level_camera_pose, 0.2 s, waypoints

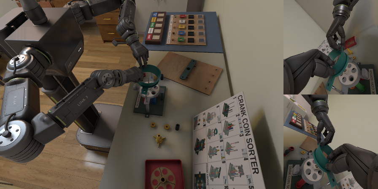R -68 523 469, 27 94 21, 74 -34 57, 0, tips 14 32 104, 22 43 104, 6 43 104, -8 36 47, -18 35 43. L -51 524 557, 18 94 -29, -49 34 80, 0, tips 12 -34 104, 21 -44 105, 4 -45 104, -9 -36 47, -18 -35 42. Base. Camera 1556, -8 80 59, 99 10 0
R483631367527594521574466557000t500500500i500500500m500500500r500500500l500500500 L487631389518594471451534580000t500500500i500500500m500500500r500500500l500500500 B500500500

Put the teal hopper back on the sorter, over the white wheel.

R483631367529593521574464557000t502523489i495489494m499494496 L487632389520594471451535580000t505476488i496511495m501508495l501501501
